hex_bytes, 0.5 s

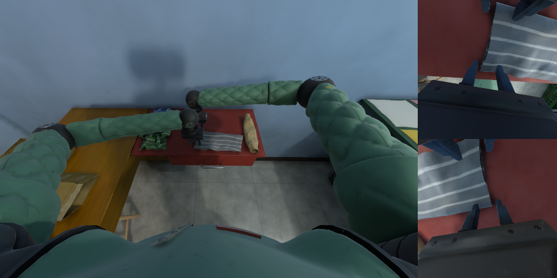R -63 634 565, 5 99 -9, -99 6 12, 37. L -74 636 463, 6 100 7, 99 -5 -12, 39. Base. Head 0 52. Camera 1434, 0 79 61, 100 0 0

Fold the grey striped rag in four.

7F17F990A800800800A927DF7FE90F800800800A44800800800800800
